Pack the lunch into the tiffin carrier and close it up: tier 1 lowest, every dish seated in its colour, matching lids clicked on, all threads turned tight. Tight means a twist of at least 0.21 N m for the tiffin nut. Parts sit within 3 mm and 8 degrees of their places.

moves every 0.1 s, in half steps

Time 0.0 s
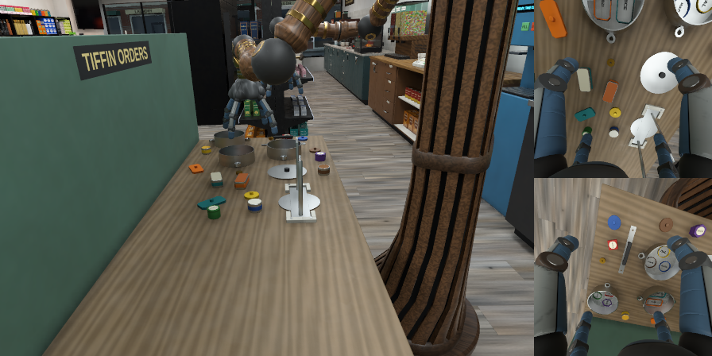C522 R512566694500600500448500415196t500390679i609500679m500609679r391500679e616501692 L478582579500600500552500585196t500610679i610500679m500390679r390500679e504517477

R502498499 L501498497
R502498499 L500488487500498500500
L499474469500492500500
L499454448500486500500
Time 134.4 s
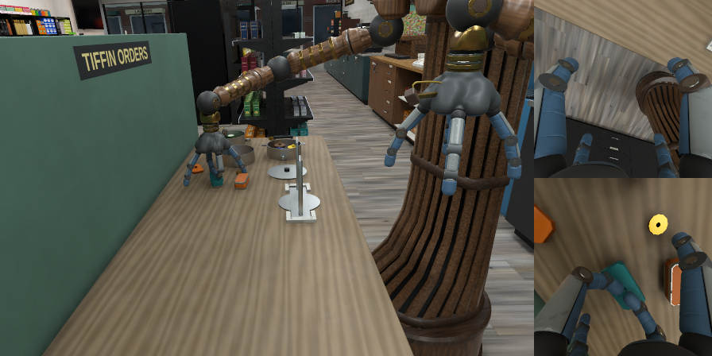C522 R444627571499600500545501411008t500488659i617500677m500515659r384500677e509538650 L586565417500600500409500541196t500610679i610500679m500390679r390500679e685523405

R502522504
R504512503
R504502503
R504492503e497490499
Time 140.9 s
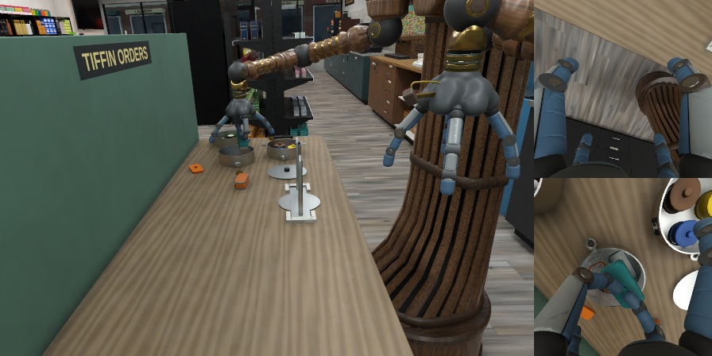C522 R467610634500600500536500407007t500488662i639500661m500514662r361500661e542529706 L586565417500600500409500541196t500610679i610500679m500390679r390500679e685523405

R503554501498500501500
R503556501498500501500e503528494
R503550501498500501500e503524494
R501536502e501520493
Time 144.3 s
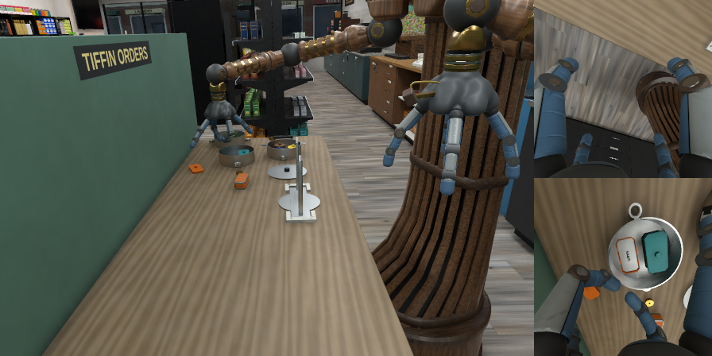C522 R443609624501600499565499424018t500481663i645500658m500519663r355500658e526526691 L585565417500600500409500541196t500610679i610500679m500390679r390500679e685523405

R398518455501458502500e432498398
R402518457501458502500e439500394
R410516460500462504500e447500397
R426514467500468504500
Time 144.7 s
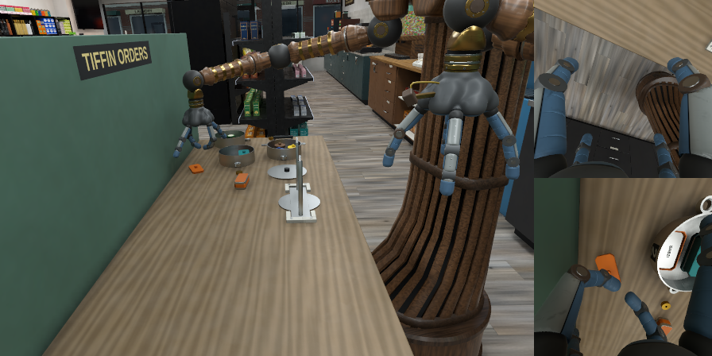C522 R425612615502600499583498445018t500481663i645500657m500519663r355500658e512526669 L585565417500600500409500541196t500610679i610500679m500390679r390500679e685523405

R445508477500476504500
R468506487500486504500
R487502498
R499500503
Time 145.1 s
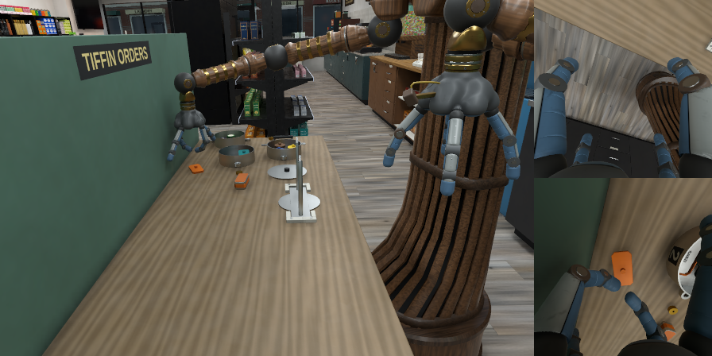C522 R416614612501600500589499455018t500481663i645500657m500519663r355500658e508526658 L586565417500600500409500541196t500610679i610500679m500390679r390500679e685523405

hold
hold
hold
R501520502t500497500m500503500
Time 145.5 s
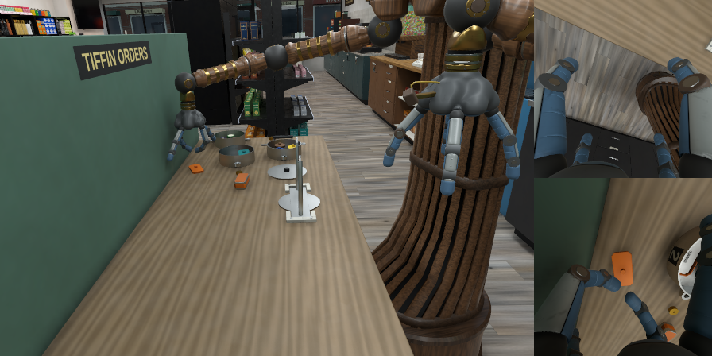C522 R416614612500600500589500455018t500481663i646500657m500519663r355500658e508526658 L586565417500600500409500541196t500610679i610500679m500390679r390500679e685523405

R502540504
R502554504
R502558504
R501550502e497522474
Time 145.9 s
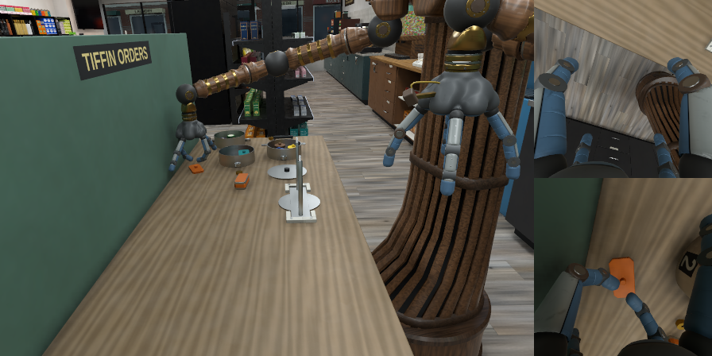C522 R416626612500600499589499455024t500478663i646500657m500521663r355500658e509532655 L586565417500600500409500541196t500610679i610500679m500390679r390500679e685523405

R503538501e497514477
R503526501501500502500
R504518503
R502508504
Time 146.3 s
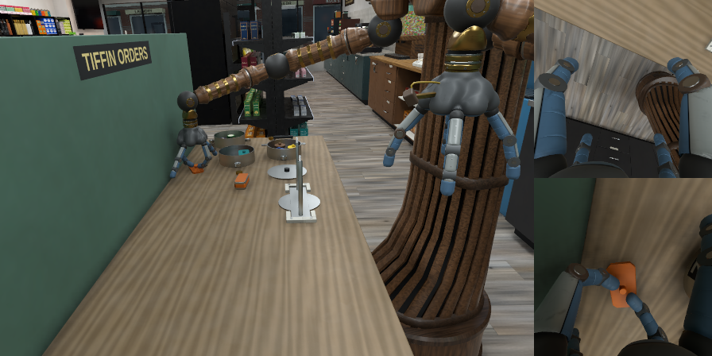C522 R416632612500600500589500455024t500478663i646500657m500522663r355500658e509535653 L586565417500600500409500541196t500610679i610500679m500390679r390500679e685523405

R501502502
hold
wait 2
Rt500503500m500497500
Rt500505500m500495500
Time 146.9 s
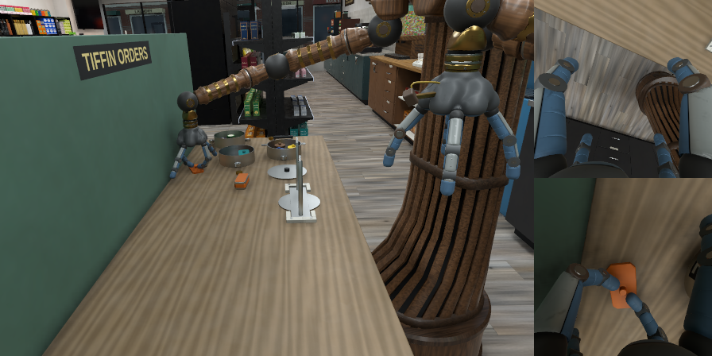C522 R416632612500600500589500455021t500480663i646500657m500520663r355500658e509535652 L586565417500600500409500541196t500610679i610500679m500390679r390500679e685523405

hold
Rt500505500m500495500
Rt500505500m500495500
Rt500505500m500495500
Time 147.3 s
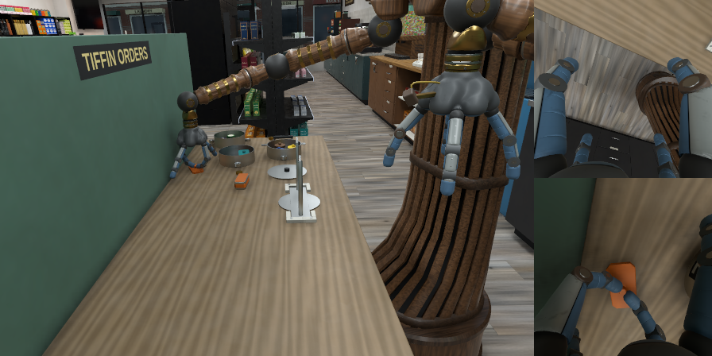C522 R416632612500600500589500455010t500486663i646500657m500515663r355500658e509535652 L586565417500600500409500541196t500610679i610500679m500390679r390500679e685523405

Rt500500499m500499500
Rt500502497i499500501m500495496r502500502
Rt500505495i497500503m500491492r506500505
Rt500508494i494500505m500489491r508500506
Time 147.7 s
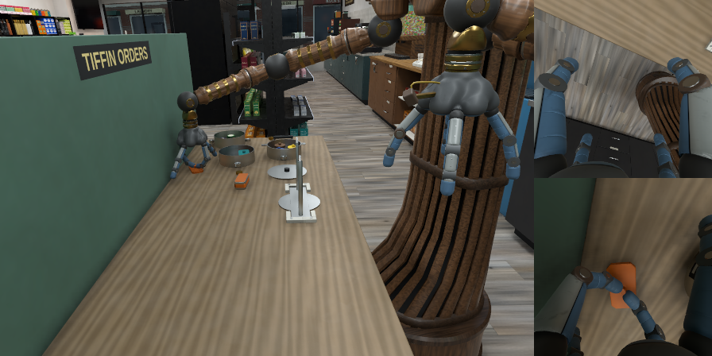C522 R416632612500600500589500455009t500486662i645500658m500514662r357500660e509535652 L586565417500600500409500541196t500610679i610500679m500390679r390500679e685523405

Rt500507495i492500506r508500506
Ri492500506m500490493r508500506
Ri492500506r508500505
Ri492500505r508500505
